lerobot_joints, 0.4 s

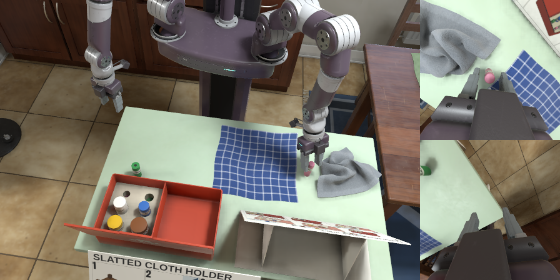R joints 23 20 29 114 0 17 -8, 346 -307 149, 0 0 -100, -26 -96 0, 56. L joints 41 41 22 119 0 -21 0, 334 426 69, 25 22 -94, 66 -75 0, 46. Torso joints 769. Base. Camera 1094 244 1155, -57 -14 -81, -28 96 3
{"right_j1.pos": 22.7, "right_j2.pos": 19.7, "right_j3.pos": 28.8, "right_j4.pos": 114.4, "right_j5.pos": 0.3, "right_j6.pos": 16.8, "right_j7.pos": -7.8, "right_grip.pos": 59, "left_j1.pos": 40.9, "left_j2.pos": 41.1, "left_j3.pos": 22.2, "left_j4.pos": 118.8, "left_j5.pos": 0.0, "left_j6.pos": -21.5, "left_j7.pos": 0.1, "left_grip.pos": 49, "t1.pos": 769.5, "forward.pos": 0.0, "left.pos": 0.0, "turn_left.pos": 0.0}

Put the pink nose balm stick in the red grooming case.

{"right_j1.pos": 22.7, "right_j2.pos": 19.7, "right_j3.pos": 28.9, "right_j4.pos": 114.4, "right_j5.pos": 0.2, "right_j6.pos": 16.8, "right_j7.pos": -7.7, "right_grip.pos": 59, "left_j1.pos": 41.0, "left_j2.pos": 42.2, "left_j3.pos": 22.4, "left_j4.pos": 117.9, "left_j5.pos": -0.1, "left_j6.pos": -22.0, "left_j7.pos": 0.1, "left_grip.pos": 49, "t1.pos": 769.5, "forward.pos": 0.0, "left.pos": 0.0, "turn_left.pos": 0.0}
